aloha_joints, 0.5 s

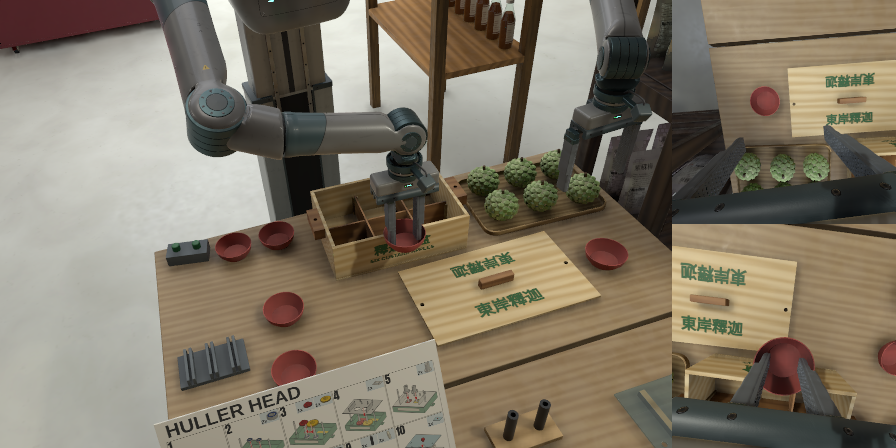R joints 65 8 -96 86 -115 79 -92, 538 54 860, 1 0 -100, -10 -99 0, 45. L joints 71 56 -87 85 80 -76 30, 624 441 948, 0 0 -100, 0 -100 0, 128. Torso joints 867. Base. Camera 1349 -341 1692, -72 22 -66, 35 93 -8
[1.238, 0.976, -1.525, 1.491, 1.398, -1.326, 0.532, 1.00, 1.134, 0.142, -1.683, 1.509, -2.012, 1.384, -1.605, 0.35, 0.867, 0.000, 0.000, 0.000]

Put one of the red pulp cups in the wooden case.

[1.239, 0.976, -1.525, 1.493, 1.398, -1.327, 0.534, 1.00, 1.086, -0.084, -1.708, 1.488, -2.052, 1.444, -1.404, 0.39, 0.867, 0.000, 0.000, 0.000]
